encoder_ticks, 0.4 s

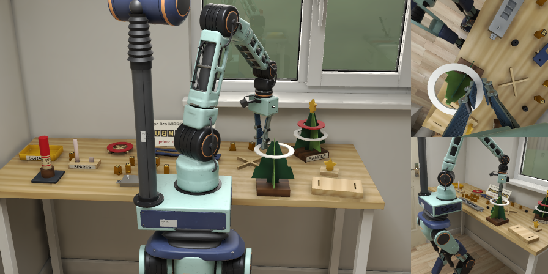R joints 39 11 7 119 -1 49 14, 362 -209 969, 0 0 -100, 71 71 0, 17. Torso joints 330. Base. Camera -1332 -130 1658, 93 7 -37, 7 -100 -1
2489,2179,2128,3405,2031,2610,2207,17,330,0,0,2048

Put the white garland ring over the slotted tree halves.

2507,2243,2150,3441,2006,2510,2230,10,330,0,0,2048
